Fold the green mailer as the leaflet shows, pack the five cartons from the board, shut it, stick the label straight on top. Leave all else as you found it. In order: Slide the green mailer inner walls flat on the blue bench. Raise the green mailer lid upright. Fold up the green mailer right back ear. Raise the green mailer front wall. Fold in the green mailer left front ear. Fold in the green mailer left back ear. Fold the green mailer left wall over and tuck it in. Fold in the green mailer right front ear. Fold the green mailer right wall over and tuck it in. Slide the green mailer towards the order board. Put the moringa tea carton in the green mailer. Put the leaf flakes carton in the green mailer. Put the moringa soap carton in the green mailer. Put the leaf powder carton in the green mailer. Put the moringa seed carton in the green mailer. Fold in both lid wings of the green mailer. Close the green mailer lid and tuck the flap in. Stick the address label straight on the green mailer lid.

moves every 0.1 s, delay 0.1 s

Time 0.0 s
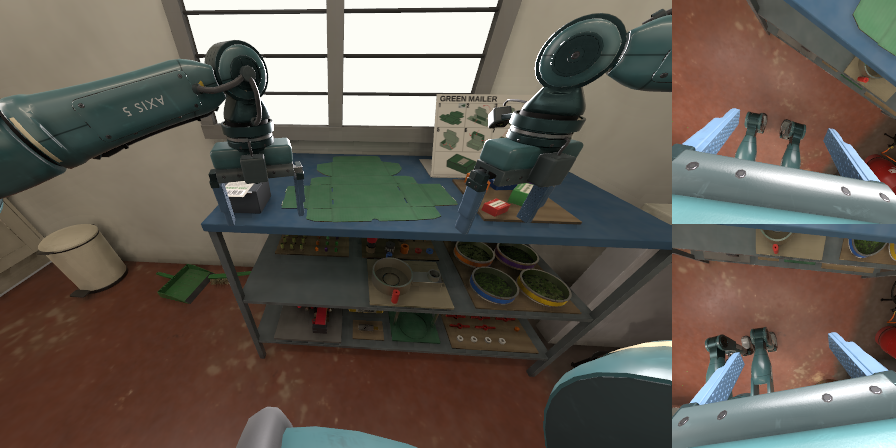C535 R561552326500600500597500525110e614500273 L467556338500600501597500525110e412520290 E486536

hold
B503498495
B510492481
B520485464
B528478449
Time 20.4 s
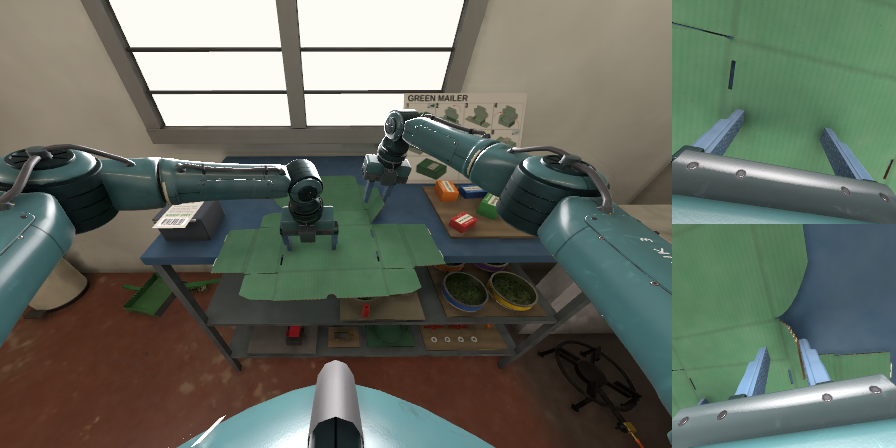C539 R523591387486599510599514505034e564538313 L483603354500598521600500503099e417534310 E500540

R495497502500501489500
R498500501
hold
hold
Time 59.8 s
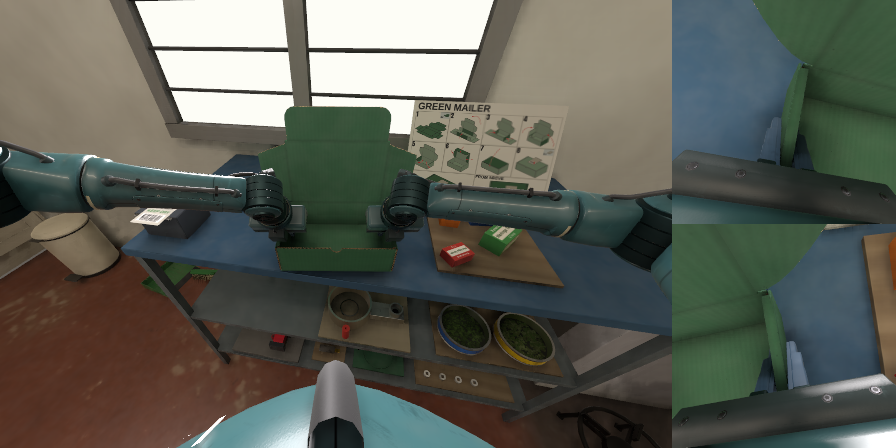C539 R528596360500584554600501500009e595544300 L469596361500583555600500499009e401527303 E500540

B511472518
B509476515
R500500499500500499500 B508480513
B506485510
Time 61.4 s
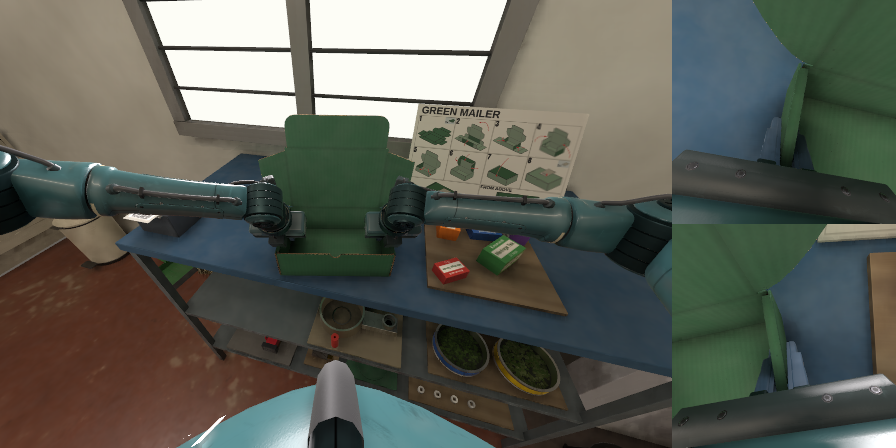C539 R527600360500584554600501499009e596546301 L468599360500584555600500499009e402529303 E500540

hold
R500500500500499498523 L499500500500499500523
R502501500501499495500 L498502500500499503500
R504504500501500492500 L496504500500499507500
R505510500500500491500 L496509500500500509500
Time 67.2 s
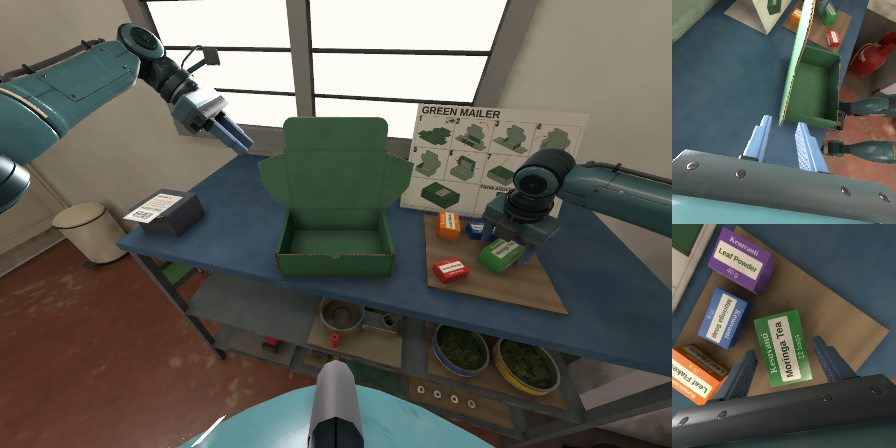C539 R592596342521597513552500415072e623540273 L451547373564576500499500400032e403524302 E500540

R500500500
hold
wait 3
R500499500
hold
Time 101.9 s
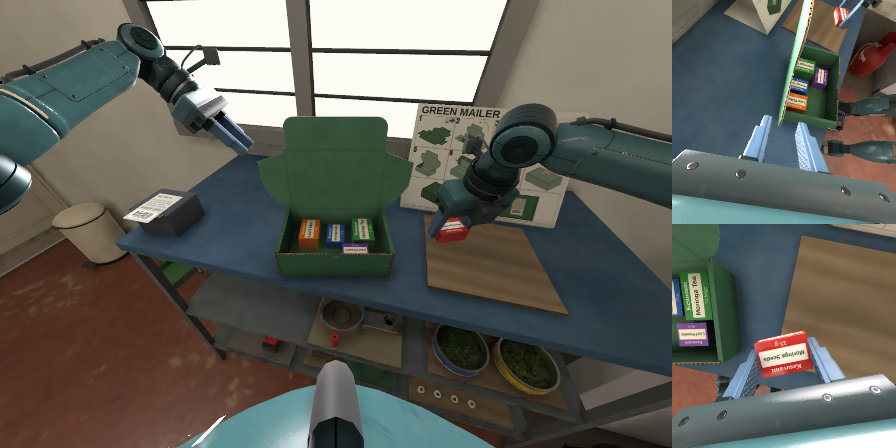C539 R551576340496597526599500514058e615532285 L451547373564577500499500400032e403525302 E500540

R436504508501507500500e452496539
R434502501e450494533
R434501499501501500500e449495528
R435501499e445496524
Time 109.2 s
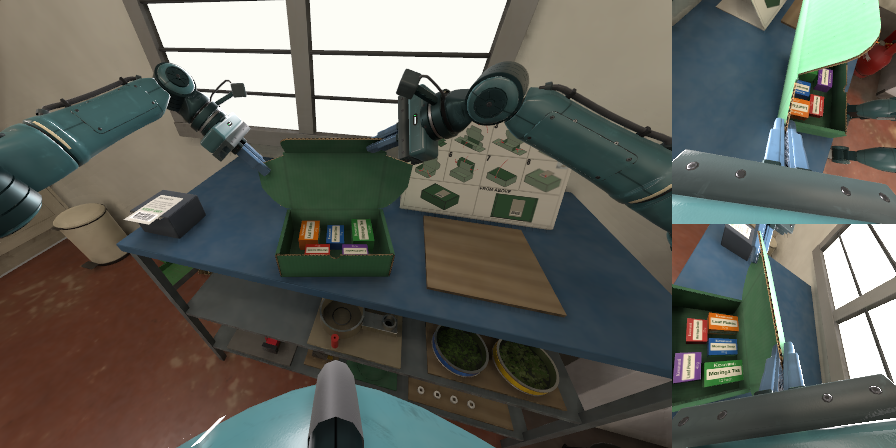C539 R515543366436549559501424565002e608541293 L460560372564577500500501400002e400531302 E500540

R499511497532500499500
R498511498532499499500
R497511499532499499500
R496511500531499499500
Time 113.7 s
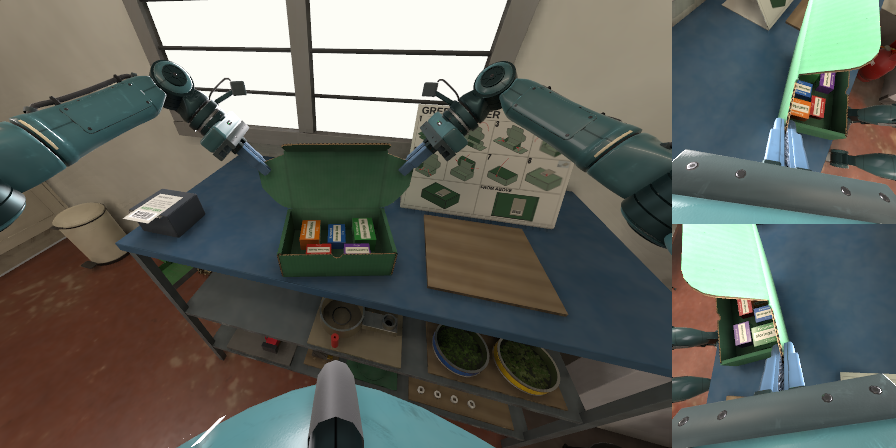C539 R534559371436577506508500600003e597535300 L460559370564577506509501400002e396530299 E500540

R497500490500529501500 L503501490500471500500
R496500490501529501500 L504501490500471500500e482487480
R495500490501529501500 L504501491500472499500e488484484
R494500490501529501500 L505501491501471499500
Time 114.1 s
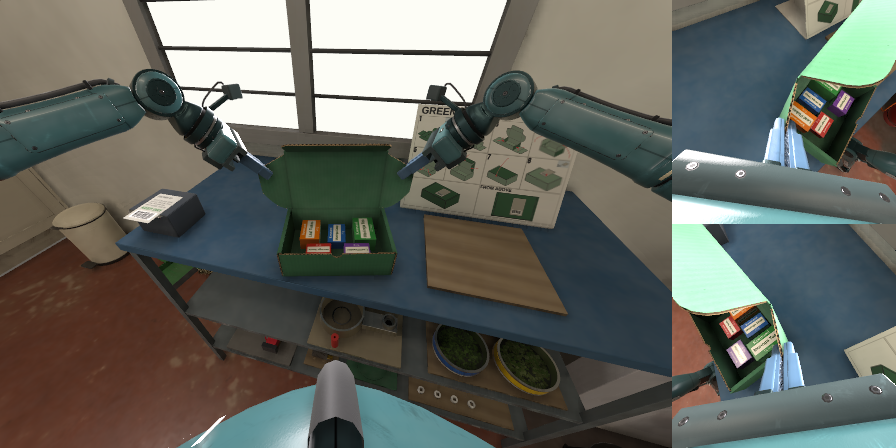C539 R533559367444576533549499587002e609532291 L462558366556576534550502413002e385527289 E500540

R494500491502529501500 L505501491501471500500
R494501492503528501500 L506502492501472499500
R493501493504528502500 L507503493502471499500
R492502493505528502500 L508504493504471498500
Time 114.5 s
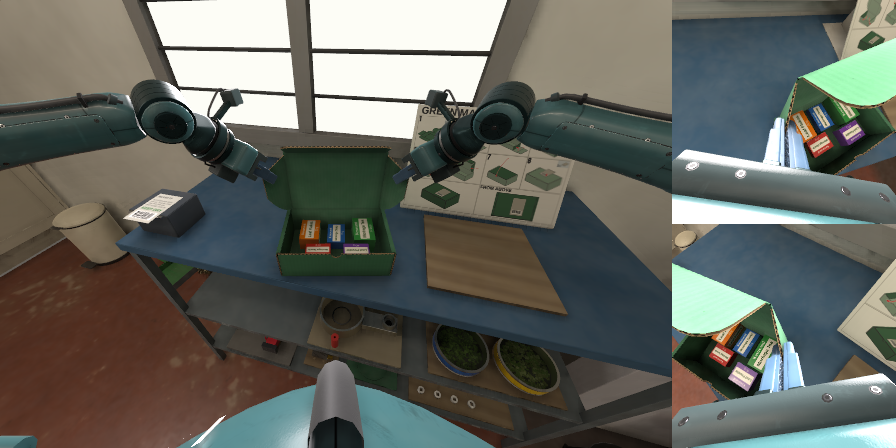C539 R531560363463574556582497558002e612528288 L464559362538573557581503442002e384520286 E500540

R492502494505528503500 L507504493505472497500
R492504494507528504500e479495518 L508505494506472497500
R492505494509526504500e475497520 L508506494508473496500
R493508493513523504500e475504520 L506510493513476496500
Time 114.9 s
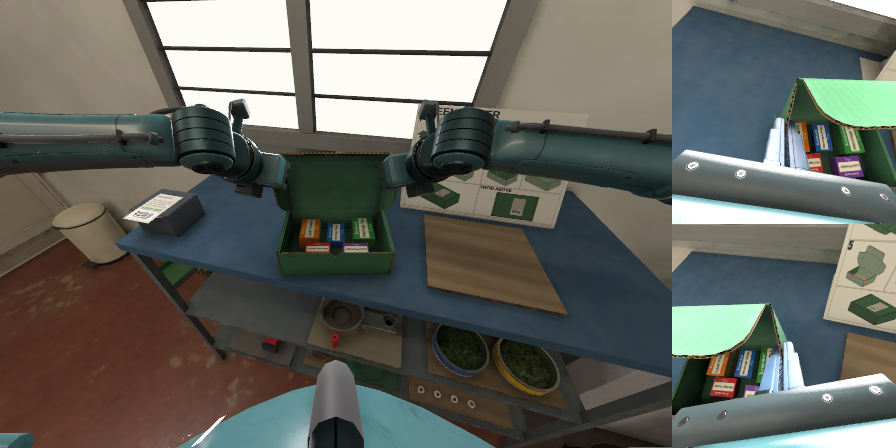C539 R527561360488566574598498518002e605526294 L468560359512566574598503482002e392516292 E500540

R494512492518519505500e477512518 L505513492518480496500
R497516491523511503500e485518513 L502517492523488497500
R500520491526504501500e491526509 L500521492526496499500
R501523492528501500500e489531509 L499524492527499500500
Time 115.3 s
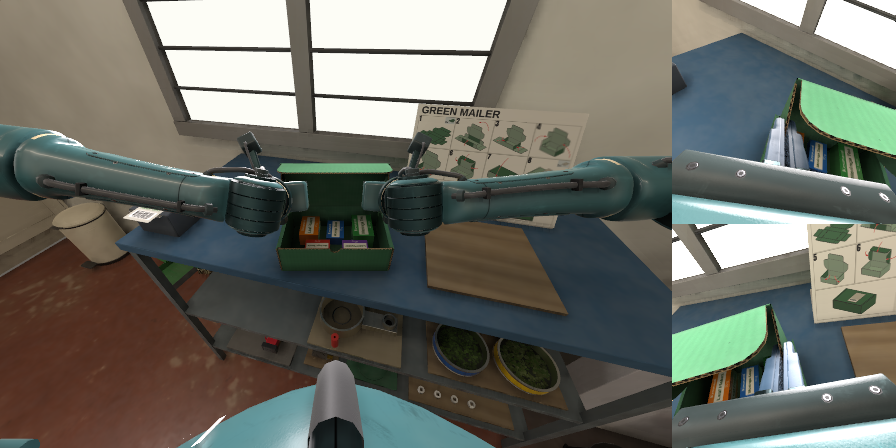C539 R524565356506543590600504491002e595530302 L471565356493543590599496509002e403520301 E500540

R500524494526500500500 L499524494526499501500
R500515496515500500500 L499515497515499500500
R500506498 L499505499505499500500
R500502500499501500500
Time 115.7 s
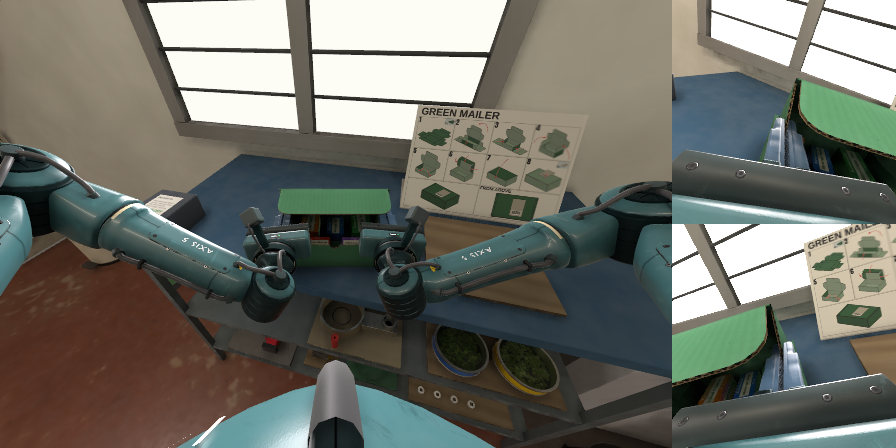C539 R524574353506508599599508493002e591543304 L471574353493508599599492507002e410533307 E500540

hold
hold
R501502499499500500540
R501502499499500500540
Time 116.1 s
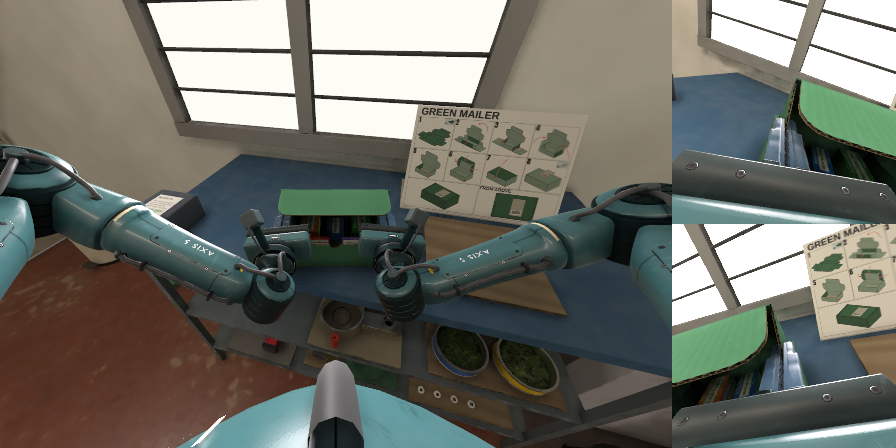C539 R524574354507508599599508493002e591543305 L471574353493508599599492507002e410533307 E500540

R500501499500500500540
R499500498499500499535 L500501500
R499499490495499496500
R498498481491499494500e501489501
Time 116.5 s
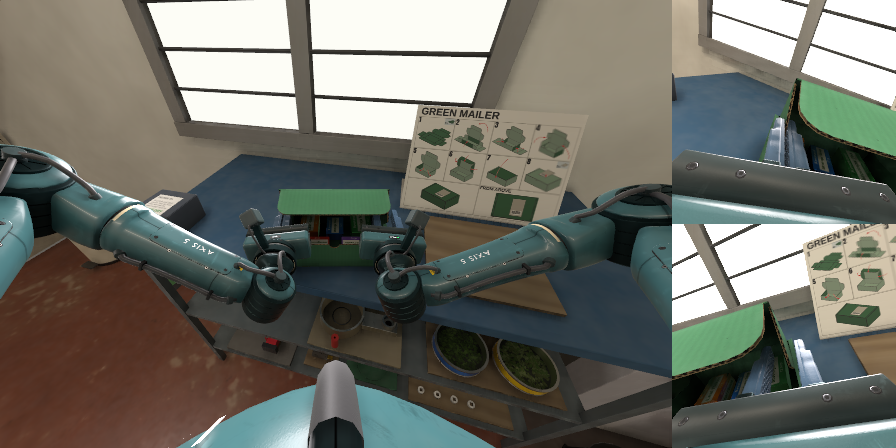C539 R524575353506509599599507493032e591543304 L471574353493508599599492508002e409533307 E500540

R499498477489503496500e493492504
R502498478488508499500 Le502496501
R514499486490508501500
R527501496492506501500
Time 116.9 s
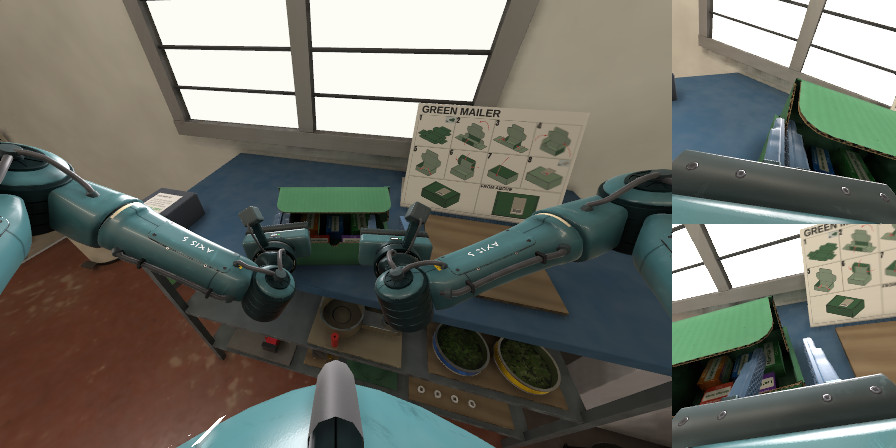C539 R524573344511524596599500488049e589539306 L471573353493508599599492508002e410532307 E500540

R534501503488502501500
R532496506483497502500
R522485507478491502500
R509474507475485501500
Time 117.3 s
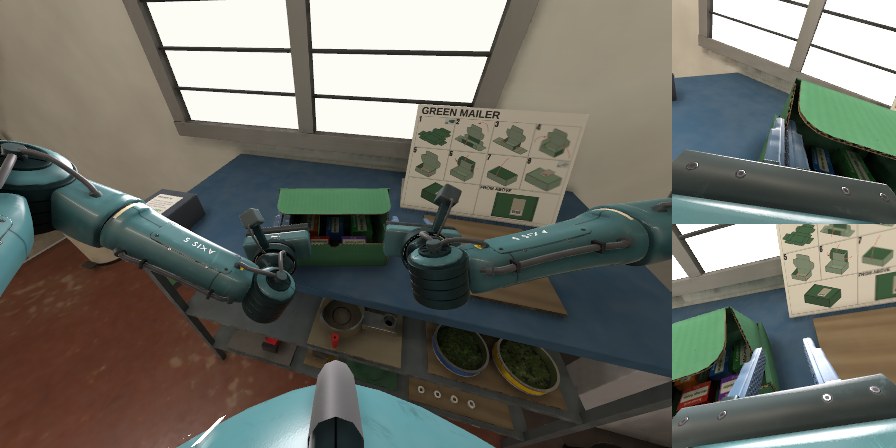C539 R537573344513542590599500485049e604537296 L471574353493508599599492508002e410532307 E500540

R500468505476480500500
R495469502479476499500
R492470501481474497500
R488472500483472494500e497482498
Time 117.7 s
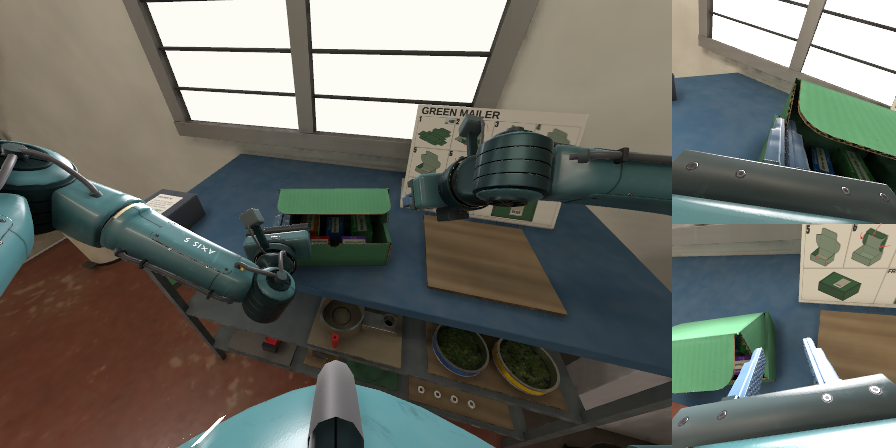C539 R539561346490570571599499515049e615526283 L471574353493508599599492508002e410532307 E500540

R480480500487472490500e486482511
R474489502491472487500e476484521
R469495503494473484500 L500500500499500500500
R467498503496473482500
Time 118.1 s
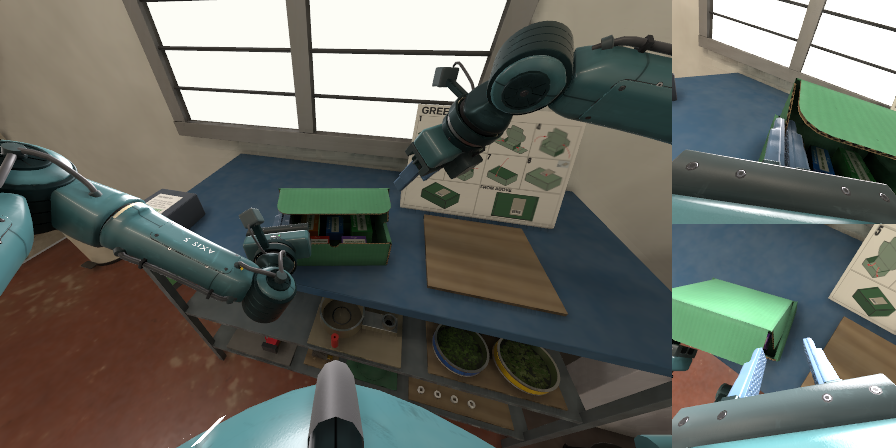C539 R530551346476585547583493555049e610518287 L471573353493508599599492508002e410532307 E500540

R466499503497473482500
R467498503497474482500 L500501500
R466498503497473482500
R465499504497473482500
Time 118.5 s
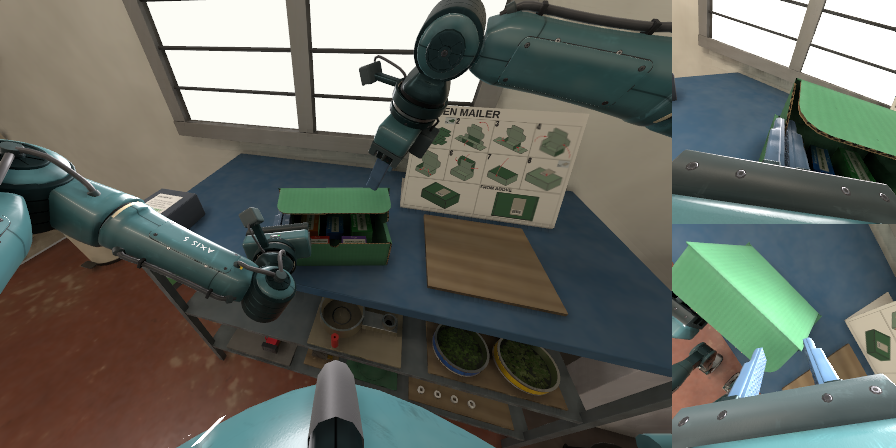C539 R516550347484593534550478584049e592513299 L471573353493508599599492508002e410531307 E500540

R465501504496474483500
R464506503494476485500e447495513
R465521502490484490500e450505512
R469532502488493496500e459515511
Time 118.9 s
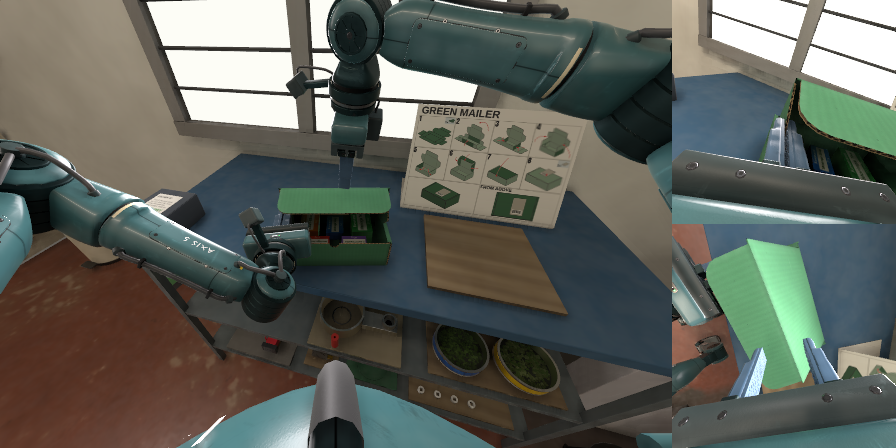C539 R500551349497597523507478597049e569510306 L471573353493508599599492508002e410531307 E500540

R482524501492498499500
hold
R500500500
hold
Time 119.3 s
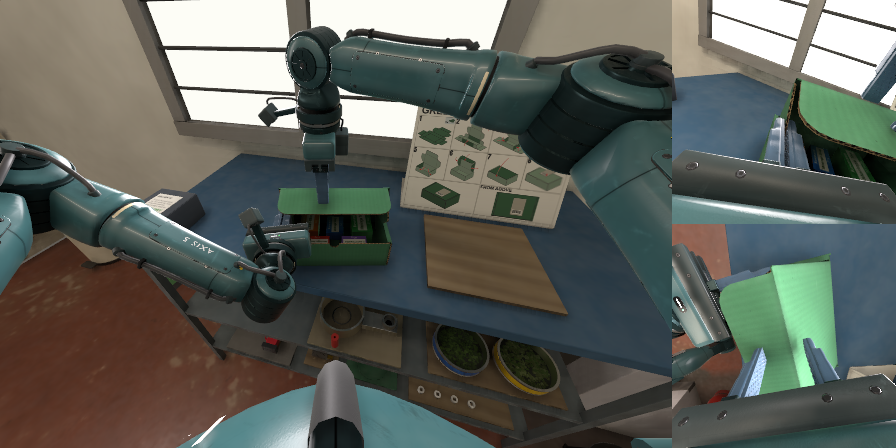C539 R491560349500599510500490599049e558514309 L471573353493508599599492508002e410531307 E500540

hold
hold
R500501501
hold
hold
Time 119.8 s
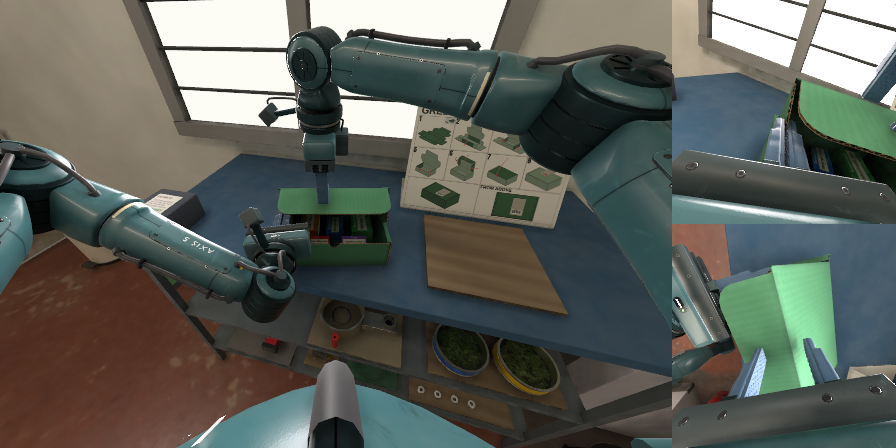C539 R491560349500599511500489599050e558514309 L471573353493508599599492508002e410532307 E500540

R500500501 L500501500499500500516
hold
hold
hold
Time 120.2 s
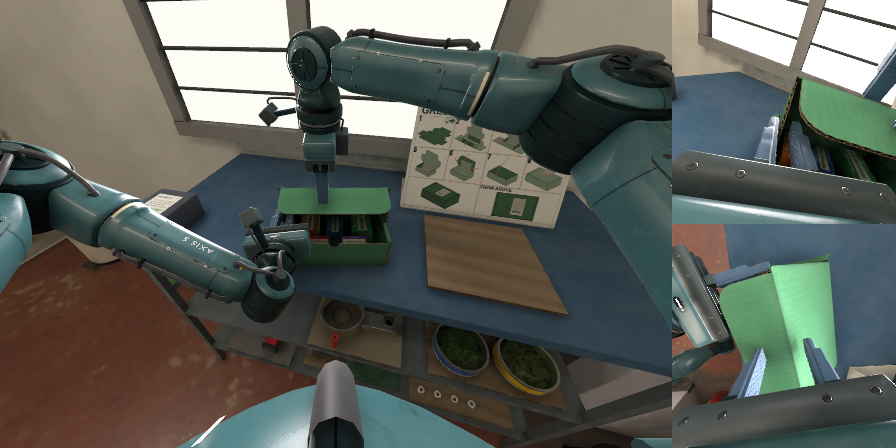C539 R491560349500599511500489599050e558514309 L471574353493509599599492508018e410532307 E500540

L501499499500500501500
L501498490495501504500
L502498480491501506500
L500498477489497504500
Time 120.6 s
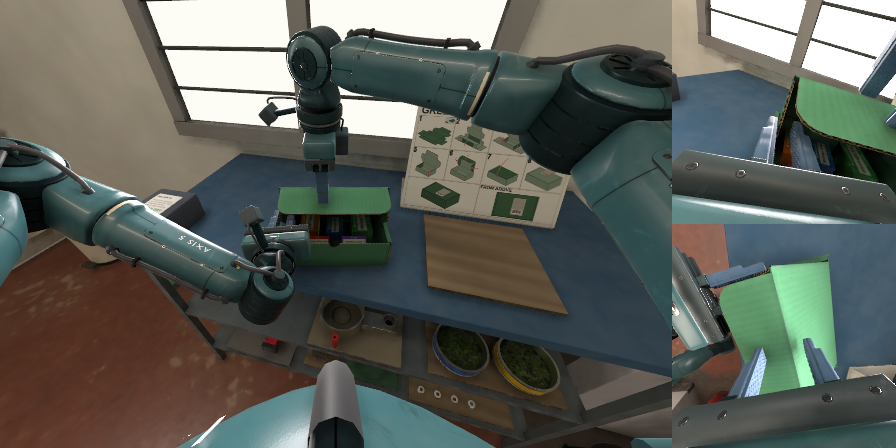C539 R491560349500599511500489599049e558514309 L471573350493514599600497507018e409531306 E500540

L496499479489492501500e505497502
L485500487490492499500e493497496
L473500495491494499500e475495487
L466500502488499498500e457489474
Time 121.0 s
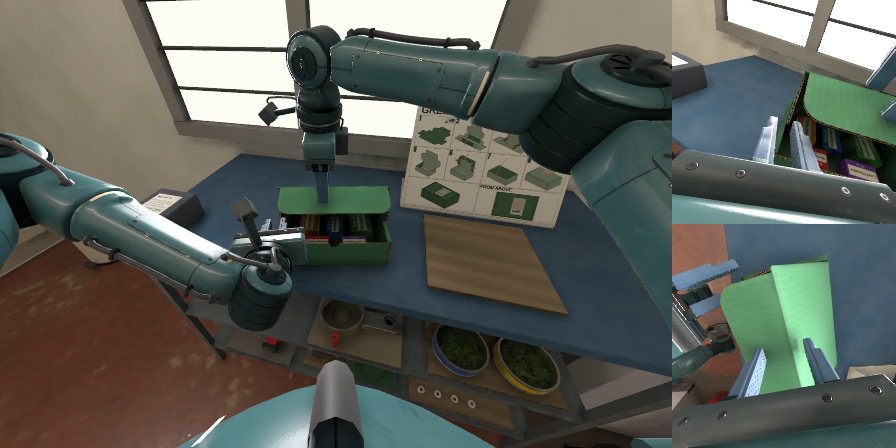C539 R491559349500599511500489599049e558514309 L466573342485529594599500516018e408529306 E500540

L468500506484503496500e449487464
R500501500 L483502509484506491500e458493466
L497505512485508485500e467499470
L503506514485509482500
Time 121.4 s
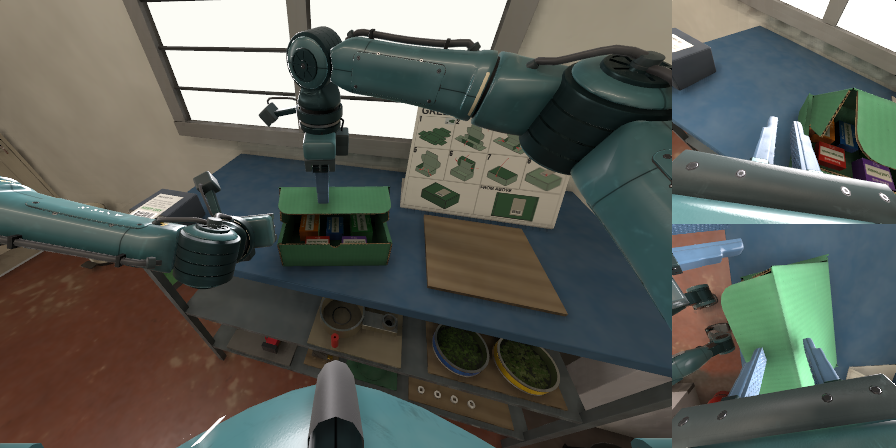C539 R491560349500599511500489599049e558514309 L456574345494551586599493511018e390525293 E500540

L504506514485509482500
L505507514485509482500
L506507515485509483500
L508508517484510483500
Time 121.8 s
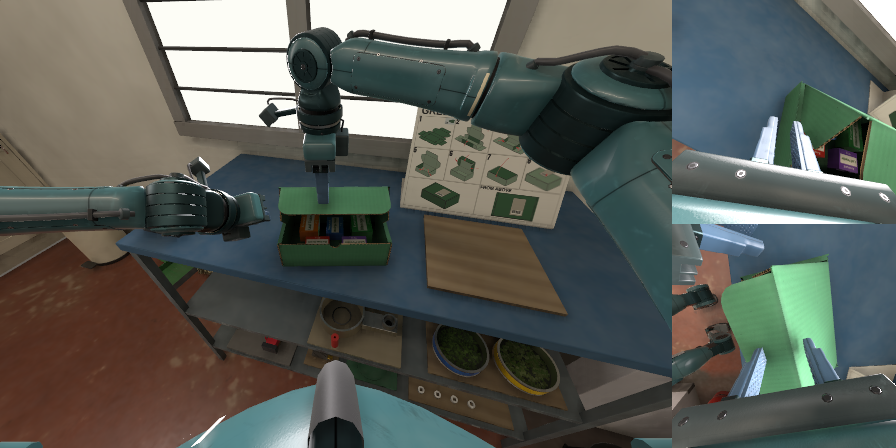C539 R491560349500599511500489599049e558514309 L458577352520567571595469502018e380527283 E500540

L510510519483510484500
L512511520483509484500
L512511520484508485500
L509513512491505491500
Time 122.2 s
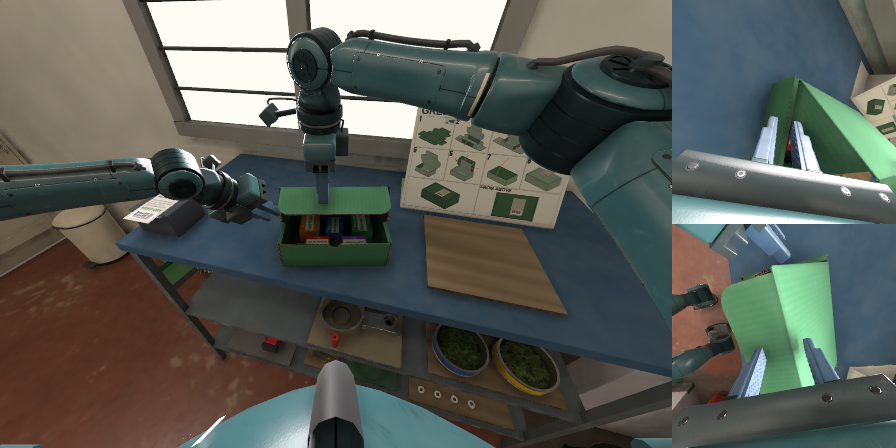C539 R491560349500599511500489599049e558514309 L462581360546574548585447500018e381528284 E500540

L505515503
L503516499e503504504
L503516499e503501503
L502513499
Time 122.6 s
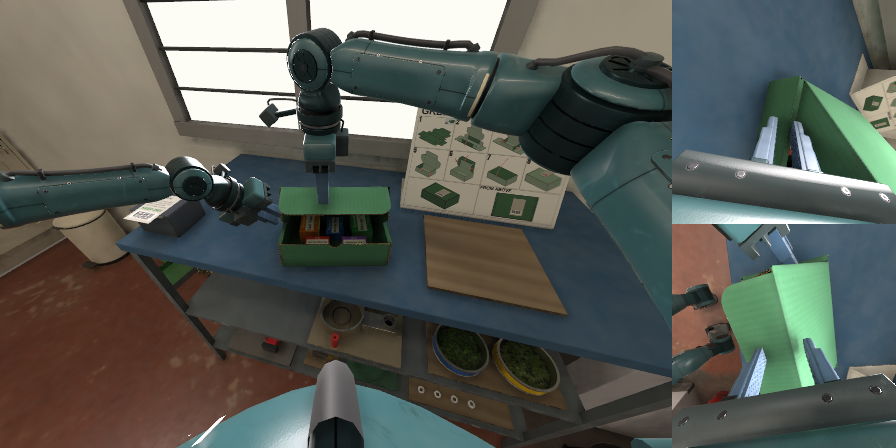C539 R491560349500599511500489599049e558514310 L465586363552573544582442500019e383531288 E500540

L501513499498501501500
hold
hold
R492503499502500500500
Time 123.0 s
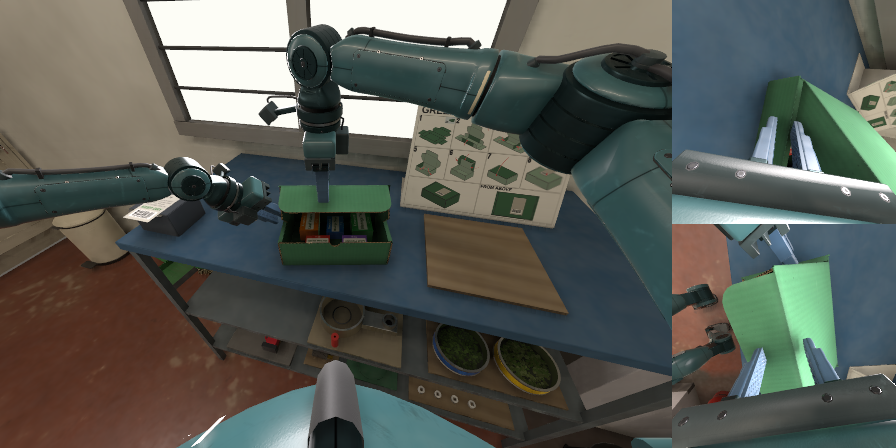C539 R491559349500599511500489599049e558514310 L465585363553572544581441499019e383531288 E500540

R483506497504499500500
R481509496506499500500
R484511496508500500500
R491514495512500500500
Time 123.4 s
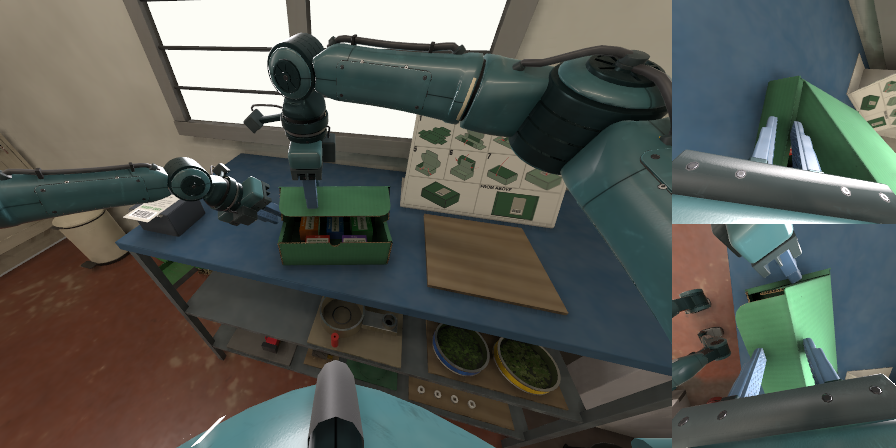C539 R485561348500598518500482598050e555514310 L465585363553572544581441499019e383531288 E500540

R496518496515500501500e507496500
R499519502513499501500e507498500
R500519509509499500500
R500517515500500500500
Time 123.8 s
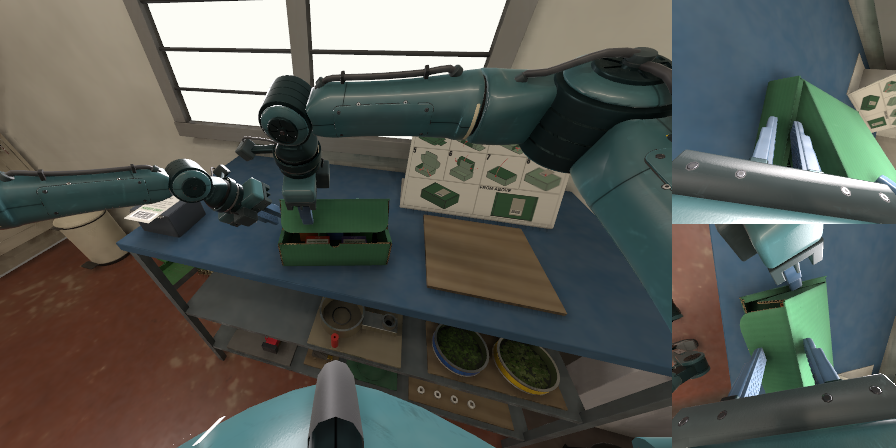C539 R483569347499593538499462593050e557513310 L465586363553572544581441499019e383531288 E500540

R501515518491501500500
R501511517485501500500
R501509515484500500500
R501506510490500500500
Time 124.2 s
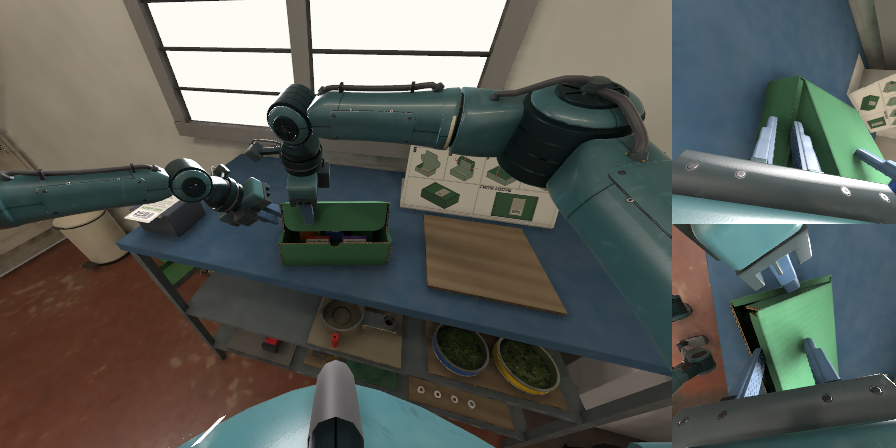C539 R483573352499597524500476597050e554519311 L465586363553572544581441499020e383531288 E500540

hold
hold
R501509501505500500500
R501515498511500500500
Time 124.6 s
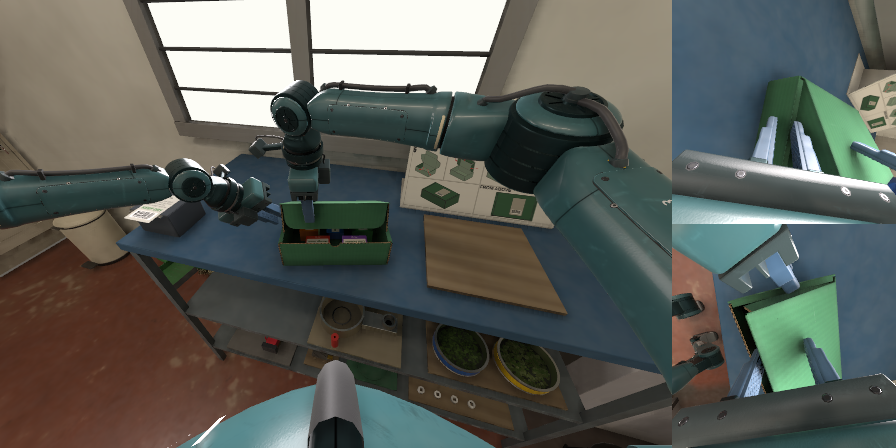C539 R483574353499598520500480598050e552521312 L465586363553572544581441499020e383531288 E500540

R501517496513500500500
R501515495513500500500e508495499
R501510496e504495499
R501504499502499499500
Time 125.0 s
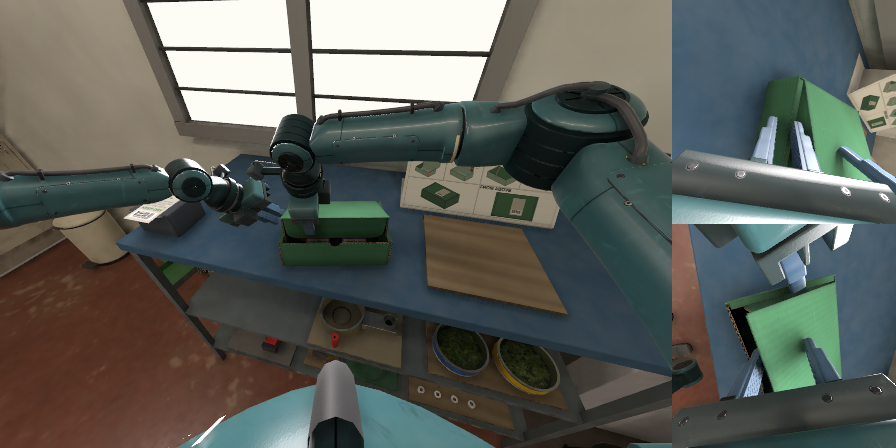C539 R483580350499592539500461592051e556520311 L465586363553572544581441499019e383531288 E500540

hold
R501502501499500500500
hold
R501502499498500500505
R501501492497500499500
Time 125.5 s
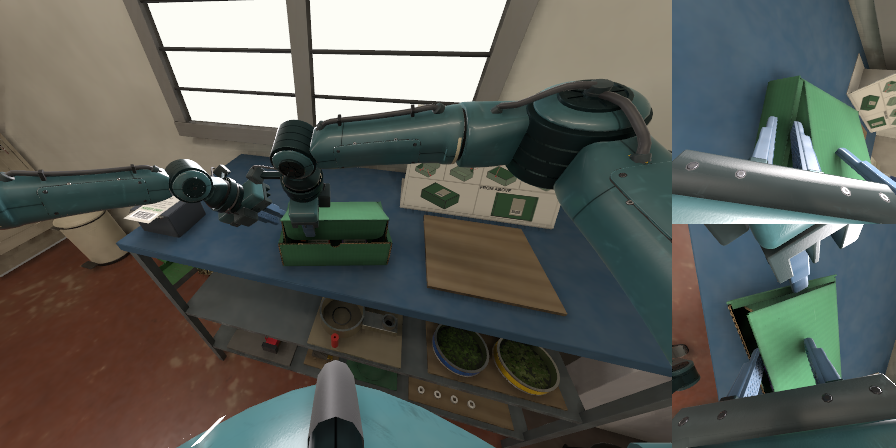C539 R483580350499592539499461592051e556519311 L465586363553572544581441499020e383531288 E500540

R501500484496500499500
R501500480495500500500
R501502479494500500500
R500510484492500500500
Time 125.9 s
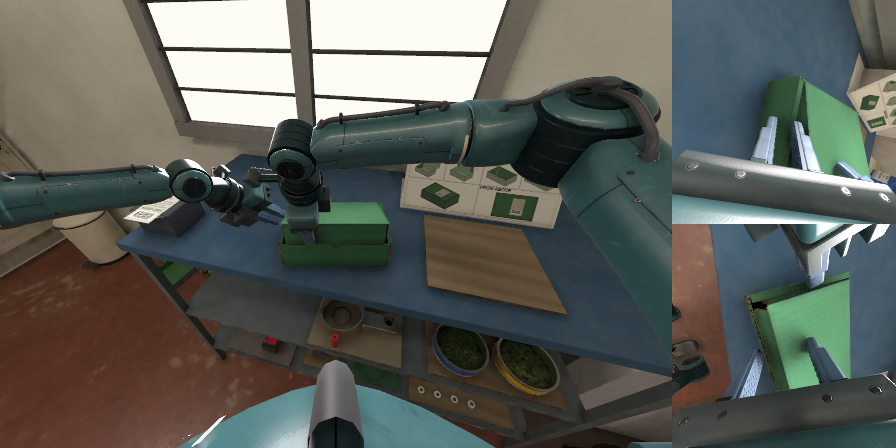C539 R484579343499594534499466594057e557519311 L465586363554572544581441499020e383531288 E500540

R499518490489500500500
R500522495488500500500
R500521498490499500500
R500514500
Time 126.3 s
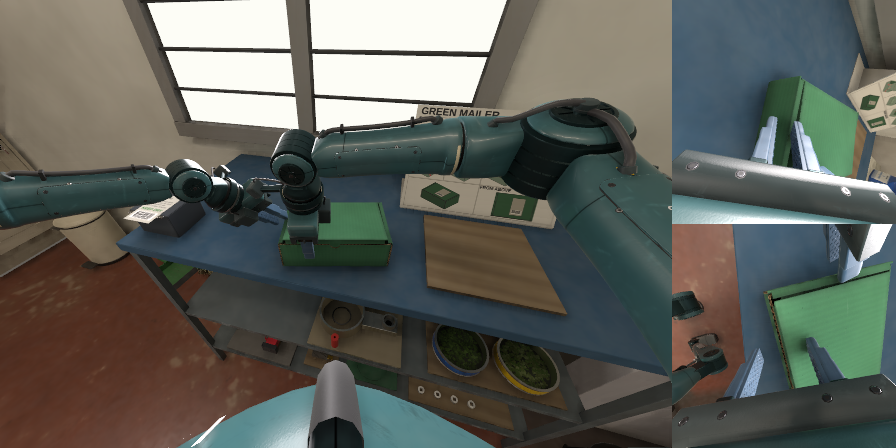C539 R484586339499598521499479598057e557523312 L465586363554572544580441499020e383531288 E500540

R500506500498500499500
hold
R500502500499500500500
R500500501499501501483 L498509499499501504510
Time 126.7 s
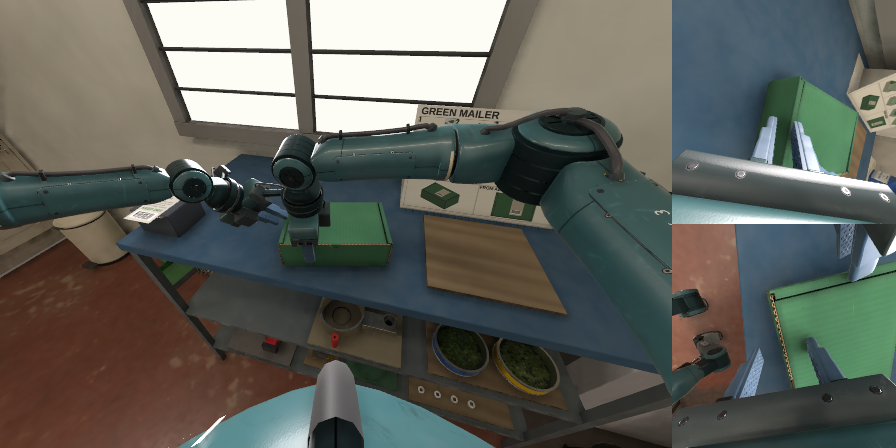C539 R484588339500598519499481598057e556525313 L465586363554572544580441499020e383531288 E500540

R503487504499504501500e503491498 L484495498502505508500
R507474507500509502500e505485497 L468480496505510513500
R510475511501515503500e509488497 L460474495510515517500
R514485514501521505500e511493498 L455484494513519521500
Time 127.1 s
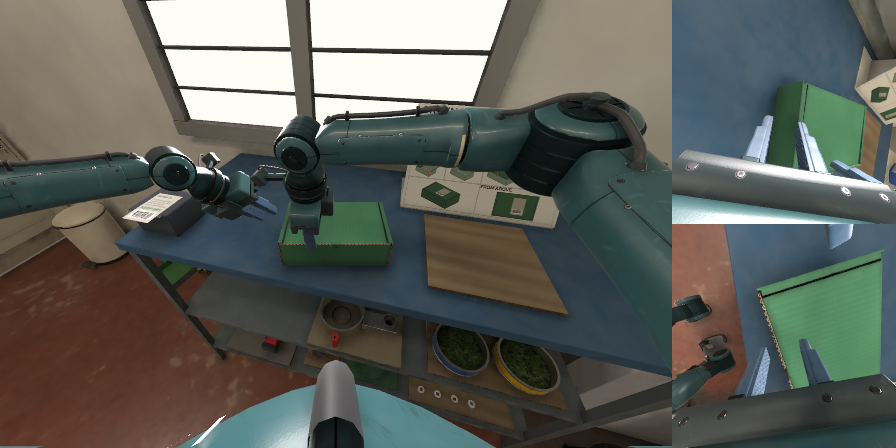C539 R485581341499598518509482598040e558522311 L456580362548576543587452487030e380529284 E500540

R516493517501524506500e514496498 L454493495514521522500
R516496517501524505500 L455495495514521522500
R517497517501524505500 L455495495514521522500
R517497517501524505500 L455494495515521522500
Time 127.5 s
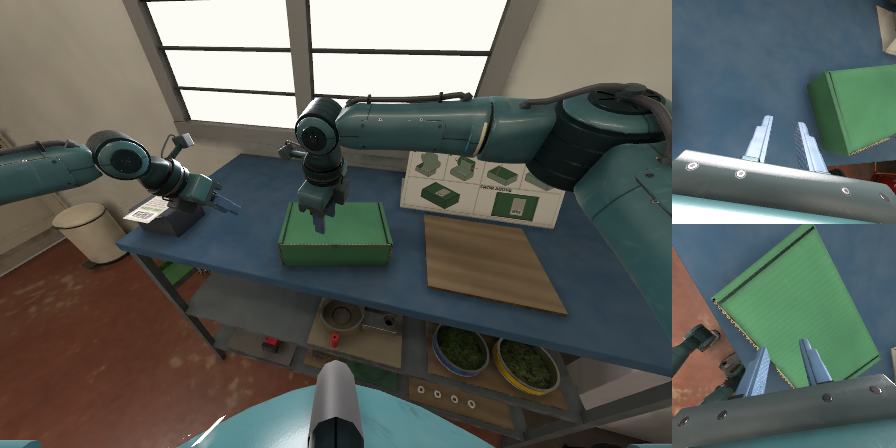C539 R492578348498598520544483588040e563520311 L436577359536580547587488453030e373528273 E500540

R516497516501523506500 L455495495514521521500
R515497516501523506500 L455496495514520521500
R516497517501524505500 L454497496515520522500
R516497516502523505500e507497498 L456499495514521522500
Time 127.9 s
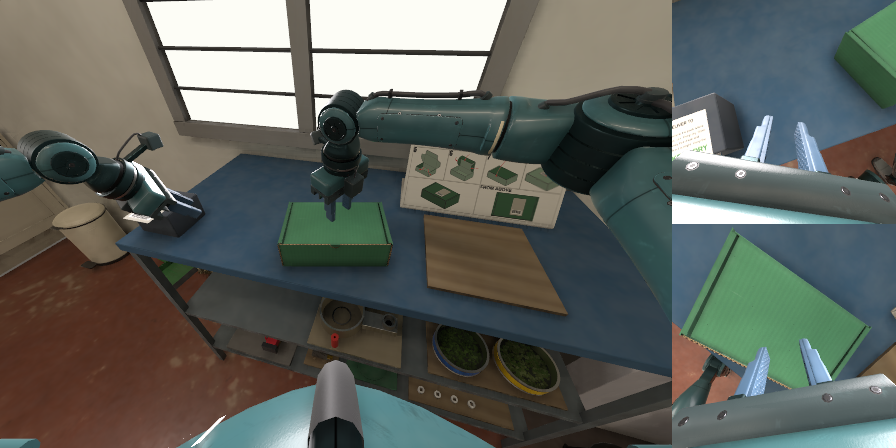C539 R499576355497598522574487566040e568521310 L416575357526579556566527430030e367532261 E500540

R517497516502523505500e507496498 L455501495514521522500
R516496516501523505500 L455501495514520522500
R516497517501524505500 L455503495514520521500
R516497517501524505500 L454503495515521521500
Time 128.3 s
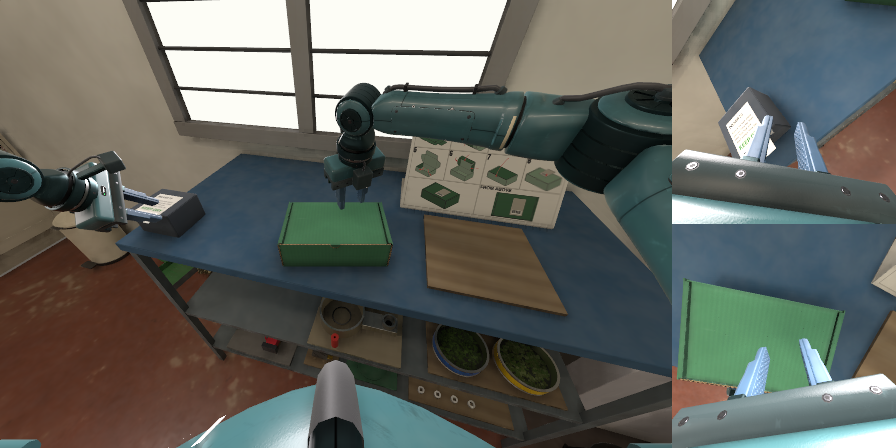C539 R506575363498597524593493535040e571520309 L396575355519573565528560425030e364536249 E500540

R516497516501523505500 L455502495515521522500
R515497515502522505500 L457502495514519521500
R509498509501513503500 L474501498508512513500
R503500503500504501500
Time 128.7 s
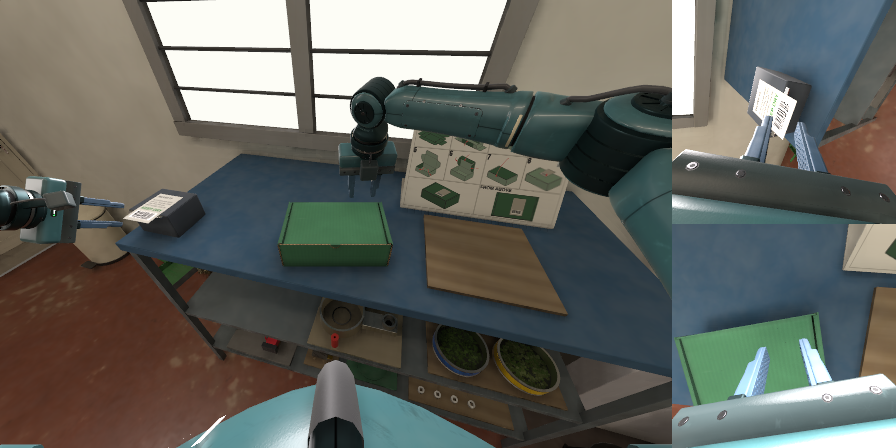C539 R513574369500597526600500502040e573521309 L377576353519564574487577437030e363540238 E500540

L500501500
R500500500
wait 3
R499500499
hold
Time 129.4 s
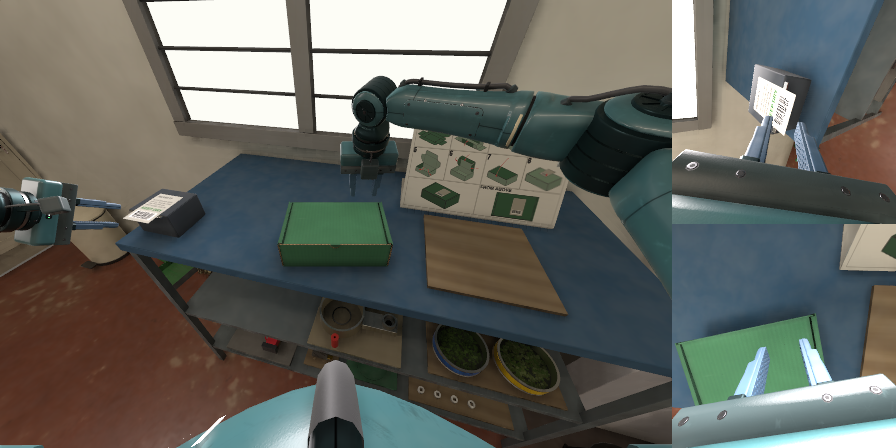C539 R513573370500597526600500501040e573521309 L376576353519564574485577437030e363540237 E500540

hold
hold
L499502501502494500500
L498504501504488500500
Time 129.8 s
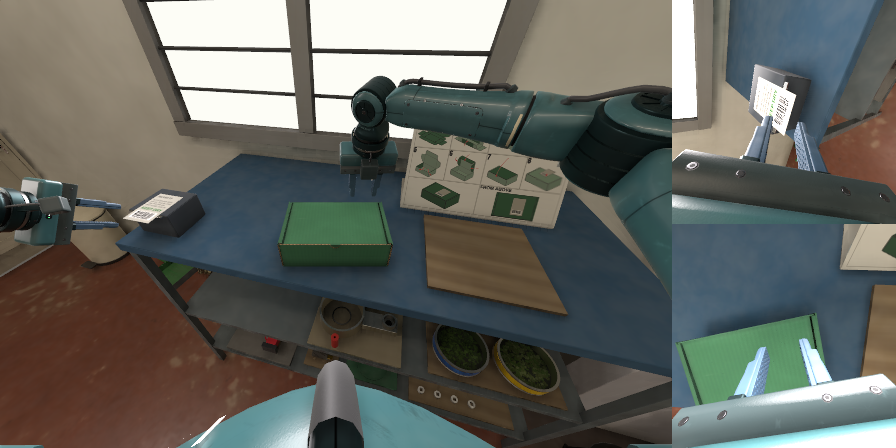C539 R513573369500597526600500501040e573521309 L376576353518564575486577438030e363540237 E500540

L498505501505486500500
L498505501505486500500
L498506500507486500500
L499506500509487500500
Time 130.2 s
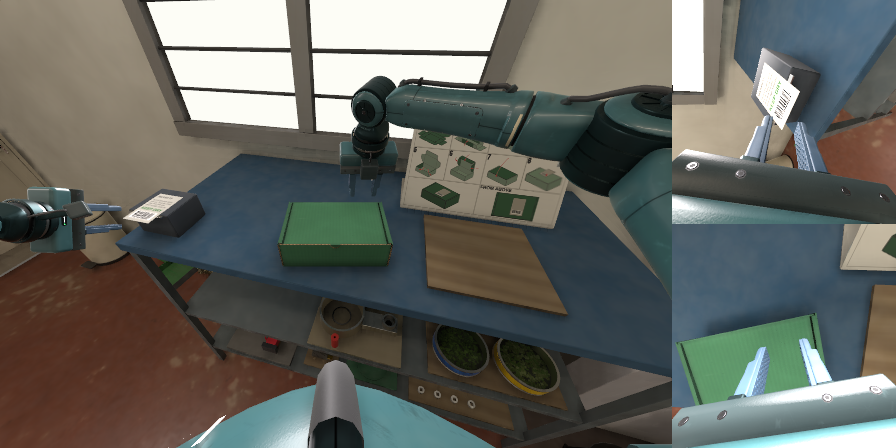C539 R513573369500597526600500501040e573521309 L375578354501558582498582442030e363540235 E500540

L499506500511489500500e501505495
Re500497499 L499506500512491501500e500507496
L499505500514496501500
L500504500515501501500
